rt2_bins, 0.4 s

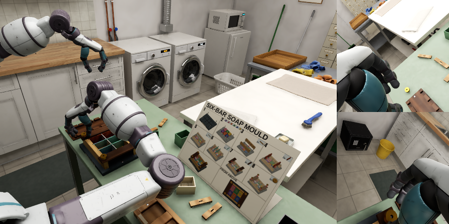R 599 142 92, 0 0 -100, -39 92 0, 47, tips 16 22 153, 34 89 155, 9 89 155. L 805 241 324, 0 0 -100, -88 47 0, 31, tips 21 -32 153, 34 -83 155, 9 -83 154. Base. Camera 116 -646 728, 72 46 -52, 56 -83 4

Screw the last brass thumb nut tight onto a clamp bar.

0 124 116 128 128 128 128 172 130 129 128 127 126 128 128 126 128 128 128 128 128 128 128 189 128 128 128 128 128 128 128 128 128 128 128 128
